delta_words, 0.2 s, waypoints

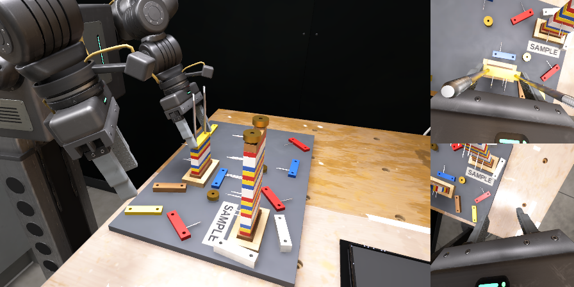R -124 218 313, 29 95 7, 24 0 -97, 60. L -41 307 607, 40 90 -16, -36 0 -93, 79. Base. Camera 436, 0 48 88, 100 1 0

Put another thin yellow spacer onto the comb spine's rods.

R right 0 L right 0 open 15 B500500500
